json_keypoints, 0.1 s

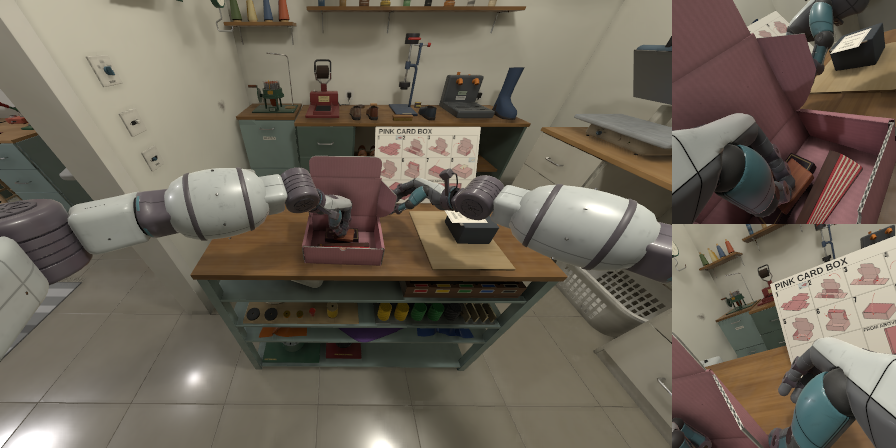R 832 -184 944, 15 77 -63, 98 -19 0, 45, tips 20 27 153, 30 92 154, 6 92 154. L 779 -16 872, 4 -9 -100, -82 57 -8, 0, tips 20 -54 152, 29 -64 155, 6 -61 153. Base. Head 0 40. Camera 230 0 1363, 77 0 -64, 0 -100 0
{"right": {"points": [813.6, -276.2, 1018.9, 799.9, -177.9, 943.9, 863.8, -190.6, 944.0], "thumb": [19.9, 26.6, 152.7], "index": [29.8, 91.9, 154.3], "middle": [5.8, 92.4, 154.2]}, "left": {"points": [774.3, -4.5, 991.1, 770.4, -10.0, 870.9, 786.8, -21.3, 872.6], "thumb": [19.9, -54.0, 151.6], "index": [29.3, -64.4, 154.6], "middle": [6.5, -61.3, 152.6]}, "base": [0.0, 0.0, 0.000], "head": [0.000, 0.699]}

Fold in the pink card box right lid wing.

{"right": {"points": [798.7, -258.1, 1029.1, 788.9, -159.1, 954.0, 854.3, -175.8, 953.8], "thumb": [22.1, 23.3, 153.7], "index": [29.8, 90.9, 154.3], "middle": [5.8, 91.4, 154.2]}, "left": {"points": [776.0, -3.4, 979.1, 771.6, -8.5, 858.9, 788.4, -20.1, 860.5], "thumb": [23.9, -71.1, 144.7], "index": [28.7, -50.2, 148.7], "middle": [6.9, -56.9, 150.6]}, "base": [-0.1, -0.1, 0.000]}
